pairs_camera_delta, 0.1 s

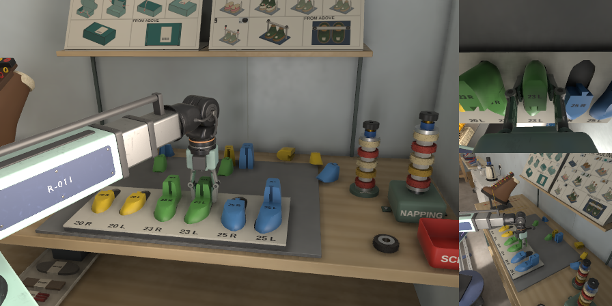R -65 110 1056, 2 93 37, 99 3 -15, 39. Base. Camera 532, -2 -93 -37

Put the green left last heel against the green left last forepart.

position x=+0 y=+1 z=+0 rotation rx=+0.0 ry=+0.0 rz=+0.1 grip=+17
